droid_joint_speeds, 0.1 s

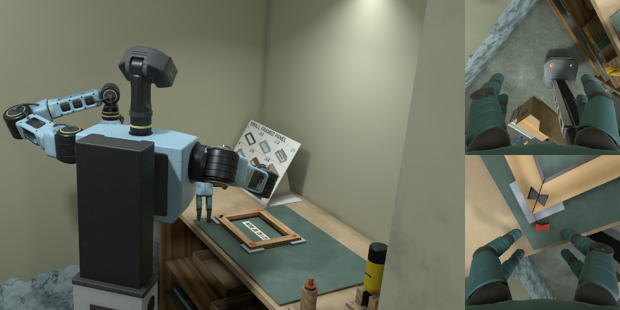R joints 62 21 -74 85 -117 92 39, 487 -62 46, 0 0 -100, -94 -35 0, 62, tips 19 -39 131, 19 39 131, -19 39 131, -19 -39 131. L joints 94 72 -70 133 -72 106 -26, 333 241 280, 0 0 -100, 0 -100 0, 112, tips 19 66 131, 19 -66 131, -19 -66 131, -19 66 131. Torso joints 722. Base. Camera -1313 -617 886, 92 23 -30, 26 -96 6

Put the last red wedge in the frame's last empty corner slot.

[-0.07, -0.03, -0.05, -0.07, -0.06, -0.11, -0.02, 0.67, 0.000, 0.014, 0.001, 0.000, -0.010, 0.000, 0.000, -0.010, 0.000, 0.000, 0.011, 0.001, 0.00, 0.00, 0.00, 0.00, 0.00, 0.00, 0.00, 0.00, 0.000, 0.000, 0.000, 0.000, 0.000, 0.000, 0.000, 0.000, 0.000, 0.000, 0.000, 0.000, 0.000, 0.000, 0.000, 0.00]
